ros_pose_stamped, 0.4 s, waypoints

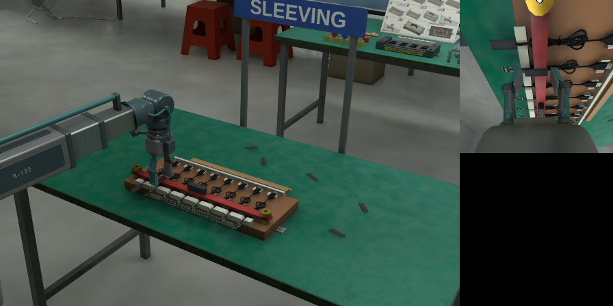R 621 237 68, 0 0 -100, 84 54 0, 53. Base. Camera 186 -1218 903, 37 81 -45, 91 -41 1
pose: {position: {x: 0.6208, y: 0.2370, z: 0.0680}, orientation: {x: 0.479, y: 0.878, z: 0.001, w: 0.001}}
gripper: {position: 0.0528}
base: {forward: 0.0000, left: 0.0000, turn_left: 0.000}

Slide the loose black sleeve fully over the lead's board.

pose: {position: {x: 0.6168, y: 0.2345, z: 0.0771}, orientation: {x: 0.663, y: 0.749, z: 0.001, w: 0.001}}
